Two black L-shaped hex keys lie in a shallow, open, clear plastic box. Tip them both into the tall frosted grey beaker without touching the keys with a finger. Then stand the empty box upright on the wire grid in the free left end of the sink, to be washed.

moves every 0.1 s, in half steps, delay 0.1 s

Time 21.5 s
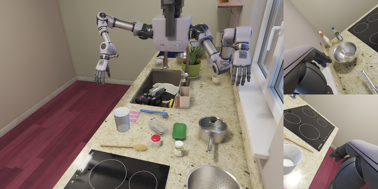C532 R426652550500600500470500404096t515488623i526605624m505606625r484606622l460602603e416566646 L612619465500600500530500596096t515512623i526395624m505394625r484394622l460398603e623634538

hold
B500498501
B501492503
B502484506
B503475510
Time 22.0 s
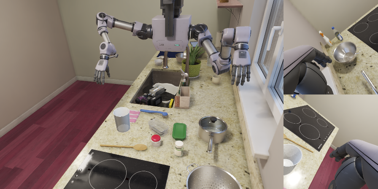C532 R424652550500600500471500404096t515488623i526605624m505606625r484606622l460602603e413566645 L610619466500600500529500596096t515512623i526395624m505394625r484394622l460398603e621634539

B504467513
B505459516
B506452519
B507446521
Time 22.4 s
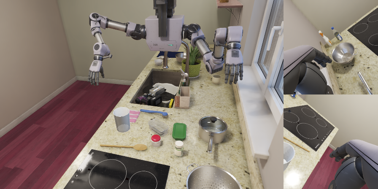C532 R414652547500600500475500403096t515488623i526605624m505606625r484606622l460602603e402566643 L603619471500600500525500597096t515512623i526395624m505394625r484394622l460398603e613634543

B508441523
B509437525
B510432527
B510428528
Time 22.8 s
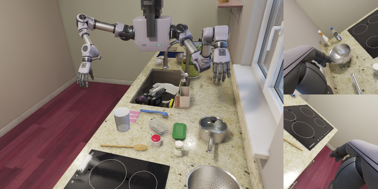C532 R396652541500600500482500402096t515488623i526605624m505606625r484606622l460602603e378566636 L590619479500600500518500598096t515512623i526395624m505394625r484394622l460398603e595634551

B510428528
B510427529
B510428528
B510429528
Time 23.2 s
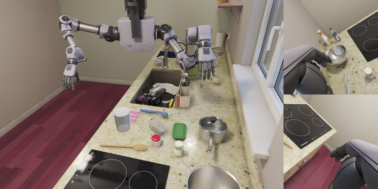C532 R373652533500600500490500401096t515488623i526605624m505606625r484606622l460602603e349566626 L572619487500600500510500599096t515512623i526395624m505394625r484394622l460398603e572634559

B510430527
B509434526
B509439524
B508443523
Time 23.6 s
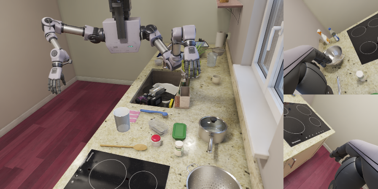C532 R353652523500600500498500400096t515488623i526605624m505606625r484606622l460602603e321566614 L555619493500600500502500600096t515512623i526395624m505394625r484394622l460398603e548634565

B507447521
B506455518
B505461515
B504469512
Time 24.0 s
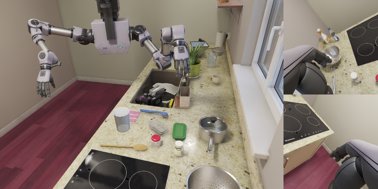C532 R339652515500600500504500400096t515488623i526605624m505606625r484606622l460602603e300566603 L543619496500600500496500600096t515512623i526395624m505394625r484394622l460398603e531634568

B502477509
B502485506
hold
hold
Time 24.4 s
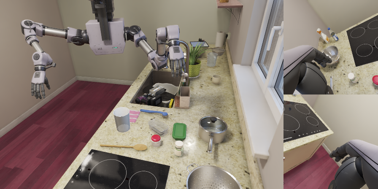C532 R333652511500600500506500400096t515488623i526605624m505606625r484606622l460602603e291566597 L537619497500600500494500600096t515512623i526395624m505394625r484394622l460398603e522634569

hold
hold
hold
hold
L481536512499512498500
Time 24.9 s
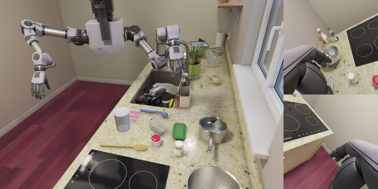C532 R334652511500600500506500400096t515488623i526605624m505606625r484606622l460602603e291566598 L538619497500600500494500600096t515512623i526395624m505394625r484394622l460398603e522634569

L462574523499524498500
L453594530500530497500
L456592525499528498500
L458594524499528498500
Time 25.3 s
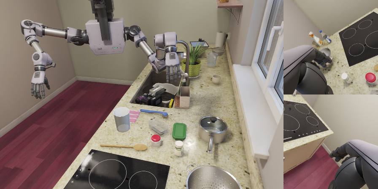C532 R334652512500600500506500400096t515488623i526605624m505606625r484606622l460602603e291566598 L531631501502600499508501600096t515512623i526395624m505394625r484394622l460398603e524643578

L461598524499530498500
L466596521499528498500
L467598520499528498500
L469598518499528498500
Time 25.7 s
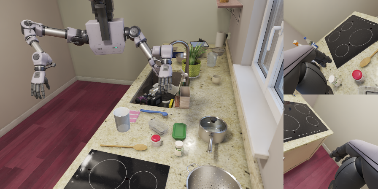C532 R334652511500600500506500400096t515488623i526605624m505606625r484606622l460602603e291566597 L523651506503600498528501596096t515512623i526395624m505394625r484394622l460398603e524655591

L472600516499526498500
L475602516500526497500
L476604515500526497500
L480602513499526498500
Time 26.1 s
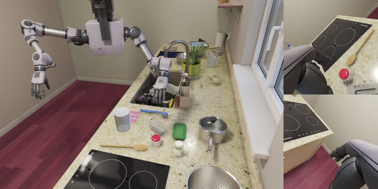C532 R334652511500600500506500400096t515488623i526605624m505606625r484606622l460602603e291566597 L517672509504600497546501589096t515512623i526395624m505394625r484394622l460398603e520663601

L481604512499526498500
L483600510498524497500
L483604510498524497500
L484606509499524498500
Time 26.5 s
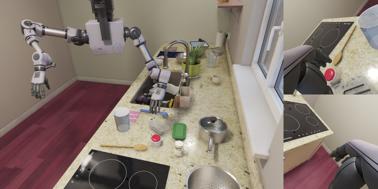C532 R334652511500600500506500400096t515488623i526605624m505606625r484606622l460602603e291566597 L513697512506600495564500577096t515512623i526395624m505394625r484394622l460398603e513669608

L488596507499522498500
L494562505499514498500
hold
hold
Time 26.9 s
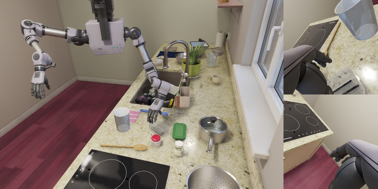C532 R334652511500600500506500400096t515488623i526605624m505606625r484606622l460602603e291566597 L510713513506600494573500568096t515512623i526395624m505394625r484394622l460398603e509671609

L500498500500500500500
L500504500
L497524500502506499500
L494546502502510499500
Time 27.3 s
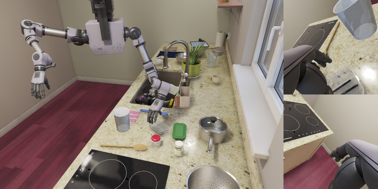C532 R334652511500600500506500400096t515488623i526605624m505606625r484606622l460602603e291566598 L511713513506600493573500568096t515512623i526395624m505394625r484394622l460398603e509671609

L494552502
L498546501
L500536500
L500528500
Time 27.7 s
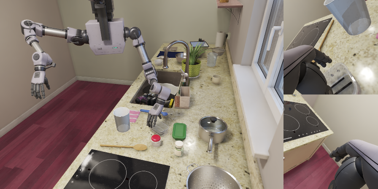C532 R334652511500600500506500400096t515488623i526605624m505606625r484606622l460602603e291566598 L510724513506600494576499565096t515512623i526395624m505394625r484394622l460398603e506672607

L500518500
hold
hold
hold
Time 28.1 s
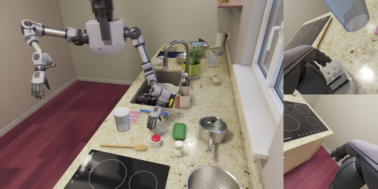C532 R334652511500600500506500400096t515488623i526605624m505606625r484606622l460602603e291566598 L510727513506600494576499565096t515512623i526395624m505394625r484394622l460398603e506672607

Lt500499501i500501501m500502500r500502500l500501501
Lt500495501i500505501m500505500r500505500l501504502
Lt500492501i499508501m500508500r501508500l501506503
Lt500490501i499509500m500510500r501510500l502507503
Lt500499500i501495498m500511500r501511500l501506503
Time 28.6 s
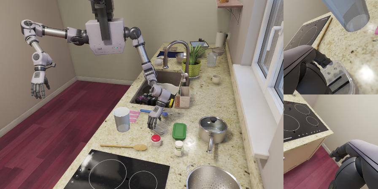C532 R334652511500600500506500400096t515488623i526605624m505606625r484606622l460602603e291566598 L510727513506600494576499565089t515506624i525403627m505402625r485402622l462404606e505672607

Li501494498m500511500r501511500l501506502
Lm500511500r500505500l501506502
Lt500494501i500504501m500499500r500501500l501503501
Lt500483502i499510502m500499500r500502500
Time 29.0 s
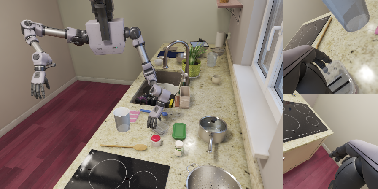C532 R334652511500600500506500400096t515488623i526605624m505606625r484606622l460602603e291566598 L510727513506600494576499565089t515508624i526397625m505413625r485409622l463410608e506672607

Lt500474502i499514502m500501500r500503500l500499500
Lt500474501i499512501r500503500
Lt500476500i499510501m500507499r500505500
Lm500508499l500502501
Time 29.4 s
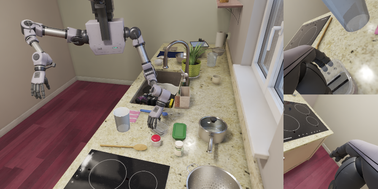C532 R334652511500600500506500400096t515488623i526605624m505606625r484606622l460602603e291566598 L510727513506600494576499565078t515500625i525406626m505409625r485406621l463410609e506672607

hold
hold
L500466500501502504500r500506501
L498434501503500510500
L488412501507500522500
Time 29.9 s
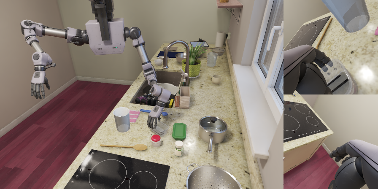C532 R334652511500600500506500400096t515488623i526605624m505606625r484606622l460602603e291566598 L509725514505600494576500565077t515500625i525406626m505410625r485406621l463412609e506671607

L472412506511500532500
L457412510514500535500
L444414512514498535500
L434418515514498535500
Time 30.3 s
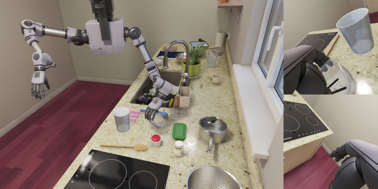C532 R334652511500600500506500400096t515488623i526605624m505606625r484606622l460602603e291566598 L504706515486599500575510565077t515500625i525405626m505410625r485408622l463412609e514668607

L428422517512500533500
L425428516511500532500
L426434515510498530500
L453458510
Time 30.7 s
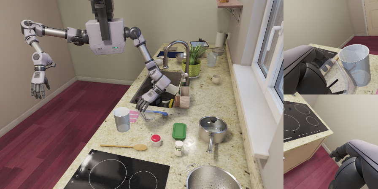C532 R334652511500600500506500400096t515488623i526605624m505606625r484606622l460602603e291566597 L488690518464593508571522567077t515500625i525405626m505410625r485408622l463412609e514668607

L484484505502500509500
hold
hold
hold
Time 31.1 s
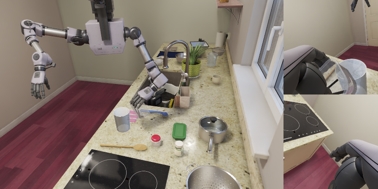C532 R334652511500600500506500400096t515488623i526605624m505606625r484606622l460602603e291566597 L482684520455589510568526568077t515500625i525405626m505410625r485408622l463412609e514668607

hold
L468472507502498506500
L435444514506496511500t502478500i500510501r500503500
L416430518506494515500
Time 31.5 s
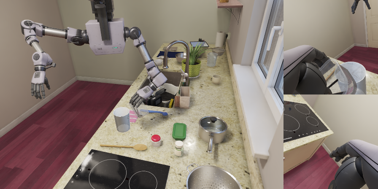C532 R334652511500600500506500400096t515488623i526605624m505606625r484606622l460602603e291566597 L478681521453588511567527569077t515500625i525405626m505410625r485408622l463412609e513669607

L417436519506494518500
L413450520508494521500
L407468522509494526500
L402488523510494530500
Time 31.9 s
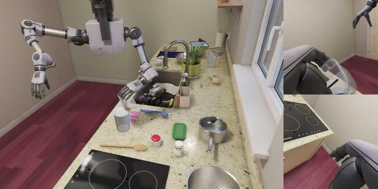C532 R334652511500600500506500400096t515488623i526605624m505606625r484606622l460602603e291566597 L459669524441580513560532573077t516499625i525406626m505410625r485408622l463412609e502673607

L407504522511494534500
L423510517510494537500
L445510514510496537500
L467512510510498537500
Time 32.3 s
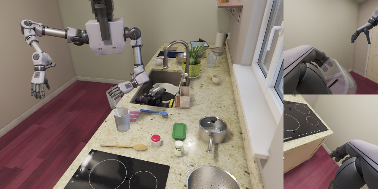C532 R334652511500600500506500400096t515488623i526605624m505606625r484606622l460602603e291566597 L441668529423562515548540578077t516499625i525406626m505410625r485408622l463412609e484678614

L485512504510498537500
L508514497512498536500
L524514492512498536500
L532512489510500533500
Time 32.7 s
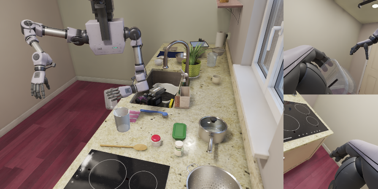C532 R334652511500600500506500400096t515488623i526605624m505606625r484606622l460602603e291566597 L438670529409538519536544582077t516499625i525406626m505410625r485408622l463412609e486679619

L531512492510500530500
L528510491509500528500
L526510491510500527500
L526508491509500526500
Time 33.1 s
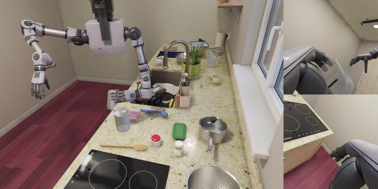C532 R334652511500600500506500400096t515488623i526605624m505606625r484606622l460602603e291566598 L445672527403516520526546585077t516499625i525406626m505410625r485408622l463412609e495677619

L524508492508498524500
L524510492507498522500
L524512492508500524500
L522512493506500525500
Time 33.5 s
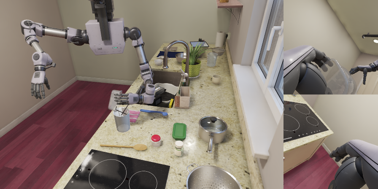C532 R334652511500600500506500400096t515488623i526605624m505606625r484606622l460602603e291566598 L450673526402498520517544588077t516499625i525406626m505410625r485408622l463412609e499676617

L522514493506500525500
L522516493508500524500
L520516493508502521500
L512510496505502514500
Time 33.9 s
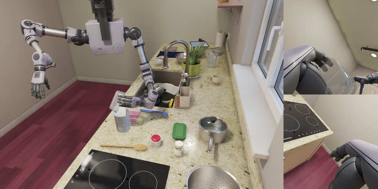C532 R334652511500600500506500400096t515488623i526605624m505606625r484606622l460602603e291566598 L455676524405478520509542591077t516499625i525406626m505410625r485408622l463412609e500675613

L503502498502500506500
hold
hold
L511484504498500484500t500478500i500509501
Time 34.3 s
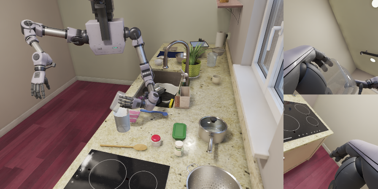C532 R334652511500600500506500400096t515488623i526605624m505606625r484606622l460602603e291566598 L456676524405475519508541591077t516499625i525406626m505410625r485408622l463412609e500675612

L523466508494498469500i500509501
L534456509493498460500i500509501r500503500
L533458508494498459500i500509501m500508500r500503500
L532462509494498459500i500509501r500503500
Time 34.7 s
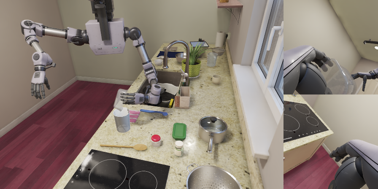C532 R334652511500600500506500400096t515488623i526605624m505606625r484606622l460602603e291566598 L461669525402501519517541590077t515499624i525406626m505410625r485408622l463412609e510673618

L533470510494498462500t501478500i501508501r500503500
L533482510492498463500i501508502
L533492510492498463500i501508502l499499500
L533498510494498462500i500510502
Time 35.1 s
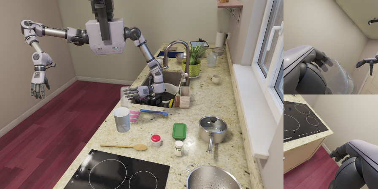C532 R334652511500600500506500400096t515488623i526605624m505606625r484606622l460602603e291566598 L467666527405526517526539588077t515499624i525405626m505410625r485408622l463412609e519669621

L533500510494498462500t502478501i500511501r500503500
L533504510494498462500i500512501r500503500
L530506510494498462500i500511501m500507500r500503500
L530508510494498462500i501509501r500503500
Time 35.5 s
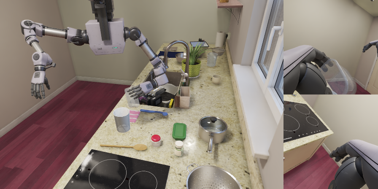C532 R334652511500600500506500400096t515488623i526605624m505606625r484606622l460602603e291566598 L475667529416552514535534587077t515500625i525406626m505410625r485408622l463411609e528664623

L530508510493498460500i501508501r500503500
L528510511493498460500i501509501r500503500
L527510510494498462500t501478500i501509501r500503500
L527510510494498462500i501509501r500503500
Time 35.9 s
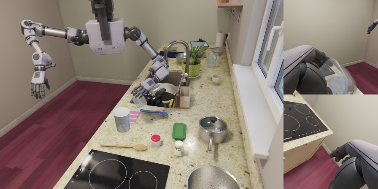C532 R334652511500600500506500400096t515488623i526605624m505606625r484606622l460602603e291566598 L482670532433574510542527587077t516500625i525406626m505410626r485408622l463411609e533661626

L524510509494498459500i501509501r500503500
L522510509494498459500i501509501r500504500
L519512508493498460500i501509501r500504500
L519512508494498462500i501509501m500508499r500504500
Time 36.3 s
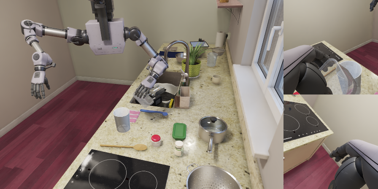C532 R334652511500600500506500400096t515488623i526605624m505606625r484606622l460602603e291566598 L488673533458590505547517587077t516499625i525406626m505410626r485408622l463411609e532661627

L516512508494498462500i501509501r500504500
L512510506494498459500i501509501r500504500
L509512506494498459500i501508502r500504500
L505514504493498460500i501508502r500504500
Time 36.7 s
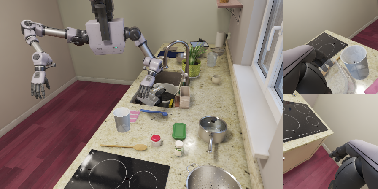C532 R334652511500600500506500400096t515488623i526605624m505606625r484606622l460602603e291566597 L492676535484599501549507587076t516499625i525406626m505410625r485408622l463411609e522668626

L505514504494498459500i501509502r500504500
L500514503494498459500i501511501r499504500
L497514502497500462500i501511501r499504500
L497510502499500476500i501511501r499504500
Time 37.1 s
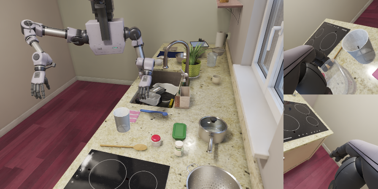C532 R334652511500600500506500400096t515488623i526605624m505606625r484606622l460602603e291566597 L494679535515599496547496588077t516500625i525406626m505410625r485408622l463411609e488678619

Li501509501r499504500
Li501508501r499504500
L499500498499502498500i501508501r499504500
Lt500478500i501509501r499504500
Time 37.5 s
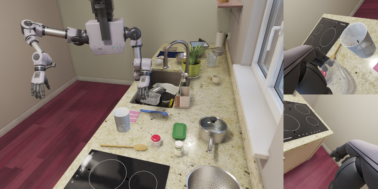C532 R334652511500600500506500400096t515488623i526605624m505606625r484606622l460602603e291566597 L494680536519598496547494588077t516500625i525406626m505410625r485408622l463411609e483679618

Li501509501r499504500
Li501509501r499504500
Li501509501r499504500 B495499503
Li501509502r499504500 B488496508
Li501508502r499504500 B478492513
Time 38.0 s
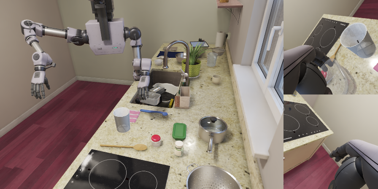C532 R334652512500600500507500400096t515488623i526605624m505606625r484606622l460602603e291566598 L494680537520598496547494588077t515499625i525406626m505410625r485408622l463411609e481679621

Li501509501r499504500 B469488518
Li501511501r499504500 B460485524
Li501511501r499504500 B454482529
Li501509501r499504500 B448479533
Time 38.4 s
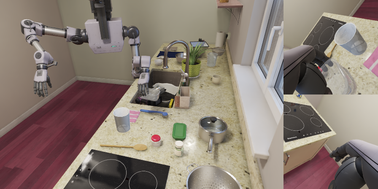C532 R335652519500600500511500401096t515488623i526605624m505606625r484606622l460602603e288566603 L494680551520598497543494590077t515499625i525406626m505410625r485408622l463411609e478679634

Li501508501r499504500 B443477536
Li501508501r499504500 B439475538
Li501509501r499504500 B435473541
Li501509501r499504500 B435473540
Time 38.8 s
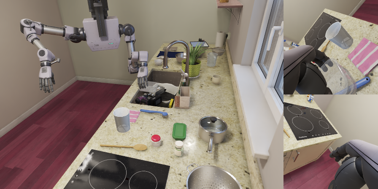C532 R337652533500600500522500402096t515488623i526605624m505606625r484606622l460602603e281566612 L492679582520598499533494594077t515499625i525406626m505410625r485408622l463411609e467679662

Li501509501r499504500 B433473542
Li501509501r499504500 B434474541
Li501508501r499504500 B436474540
Li501508502r499504500 B441476537
